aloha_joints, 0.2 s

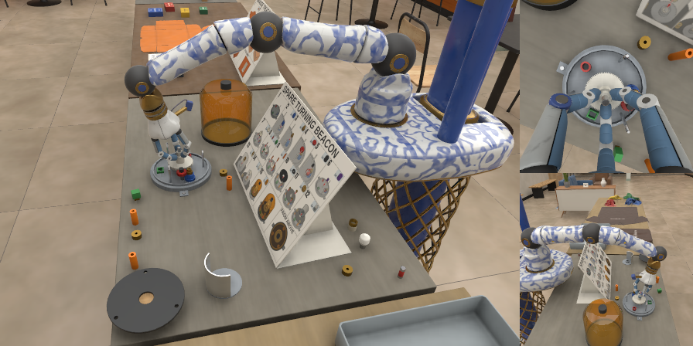R joints 11 75 20 42 -27 83 -81, 628 -72 74, -28 -11 -95, 4 99 -13, 15, tips 0 -17 146, 13 6 146, -13 6 145. Torso joints 582. Base. Camera 635 894 722, -20 -77 -60, -97 23 4
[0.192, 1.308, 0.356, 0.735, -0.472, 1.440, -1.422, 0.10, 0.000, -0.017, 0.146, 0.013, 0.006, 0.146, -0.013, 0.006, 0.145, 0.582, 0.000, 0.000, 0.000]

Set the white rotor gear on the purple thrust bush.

[0.192, 1.309, 0.356, 0.735, -0.472, 1.440, -1.422, 0.00, 0.000, -0.016, 0.146, 0.012, 0.006, 0.146, -0.013, 0.006, 0.145, 0.582, 0.000, 0.000, 0.000]
